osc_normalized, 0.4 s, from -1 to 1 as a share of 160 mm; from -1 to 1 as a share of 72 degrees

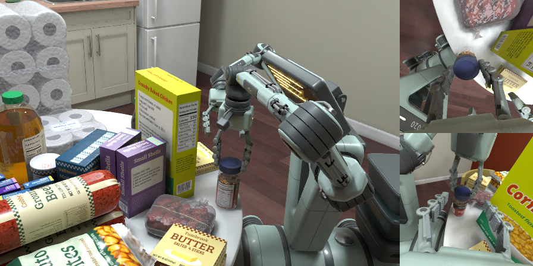R 352 -26 183, 0 93 -36, 100 0 0, 86. L 340 67 143, 0 0 -100, 95 -31 0, 61. Camera 485 997 700, -5 -89 -45, -100 3 6

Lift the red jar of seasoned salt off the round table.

[-0.001, 0.013, -0.003, 0.000, 0.000, 0.000, -0.48, 0.001, 0.001, 0.043, 0.000, 0.000, 0.000, 0.10]
